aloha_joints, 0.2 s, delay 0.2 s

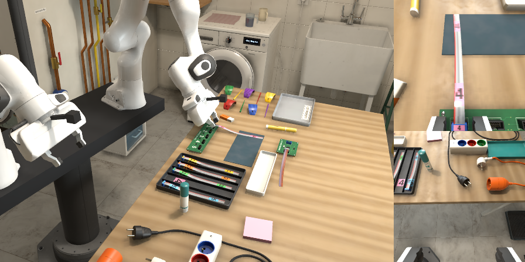R joints 54 -60 -71 164 -94 34 -132, 470 -360 208, 62 11 -78, 17 -99 0, 80. L joints -1 18 8 136 -133 17 -34, 560 277 35, 62 12 -77, 18 -98 0, 28. Camera 1141 -875 747, -43 75 -51, 86 52 4
[-0.025, 0.317, 0.144, 2.367, -2.318, 0.303, -0.595, 0.35, 0.946, -1.039, -1.245, 2.855, -1.644, 0.599, -2.301, 1.00]

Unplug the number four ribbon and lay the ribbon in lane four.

[-0.024, 0.317, 0.144, 2.367, -2.316, 0.303, -0.597, 0.00, 0.946, -1.039, -1.246, 2.855, -1.644, 0.599, -2.301, 1.00]
